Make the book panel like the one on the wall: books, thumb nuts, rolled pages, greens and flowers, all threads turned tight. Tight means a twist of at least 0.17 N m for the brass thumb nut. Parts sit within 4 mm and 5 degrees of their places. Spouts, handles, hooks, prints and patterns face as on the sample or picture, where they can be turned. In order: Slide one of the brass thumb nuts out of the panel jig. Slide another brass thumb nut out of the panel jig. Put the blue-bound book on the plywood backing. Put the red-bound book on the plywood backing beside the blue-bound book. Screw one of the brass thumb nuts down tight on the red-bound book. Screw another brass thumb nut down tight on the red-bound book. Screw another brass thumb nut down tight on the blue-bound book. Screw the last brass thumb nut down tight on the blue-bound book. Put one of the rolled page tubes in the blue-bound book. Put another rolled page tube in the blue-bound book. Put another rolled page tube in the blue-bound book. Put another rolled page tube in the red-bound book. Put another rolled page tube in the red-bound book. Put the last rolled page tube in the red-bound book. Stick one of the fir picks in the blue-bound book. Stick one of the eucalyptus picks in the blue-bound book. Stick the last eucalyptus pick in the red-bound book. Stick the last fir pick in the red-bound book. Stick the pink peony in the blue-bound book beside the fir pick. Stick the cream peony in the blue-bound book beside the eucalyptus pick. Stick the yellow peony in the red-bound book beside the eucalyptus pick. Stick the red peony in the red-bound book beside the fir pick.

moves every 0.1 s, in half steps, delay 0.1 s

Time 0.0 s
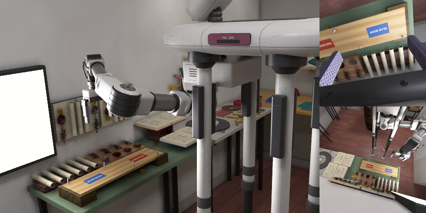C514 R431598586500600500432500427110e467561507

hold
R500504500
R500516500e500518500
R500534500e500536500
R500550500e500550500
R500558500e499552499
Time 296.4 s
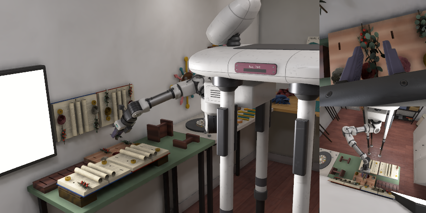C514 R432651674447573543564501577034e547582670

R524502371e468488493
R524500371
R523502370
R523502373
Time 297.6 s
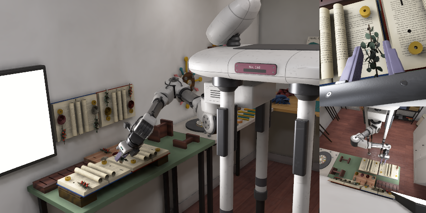C514 R446654607447573544564500577034e511583661

hold
hold
hold
R500514500
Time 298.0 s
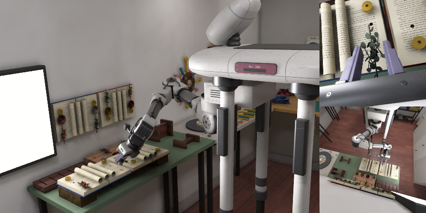C514 R446655605448573543564500577034e509583660

R498530501
R500536500
R500528500
R502524499
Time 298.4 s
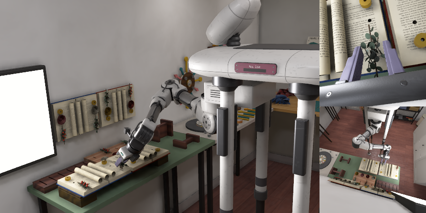C514 R446660605448573544564500577034e508586660

R500522500
R500522500
R500520500
R500514500
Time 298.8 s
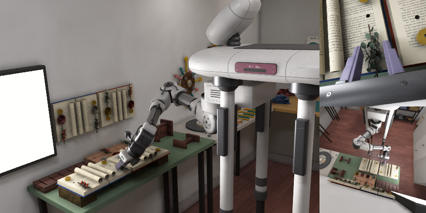C514 R446664605447573544564500577034e507589660

R500508500
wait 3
R500506500499500498510
hold
hold
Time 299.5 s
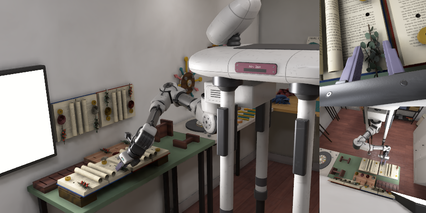C514 R446664605447573544564500577034e506590660

hold
hold
hold
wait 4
R498488501
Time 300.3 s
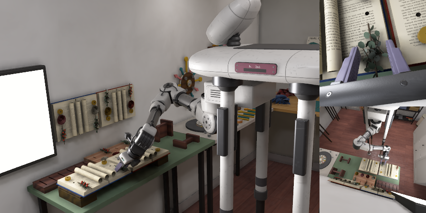C514 R446665605448573543564500577044e506590660

R498464501
R486444514
R465438535
R455452570500500500503
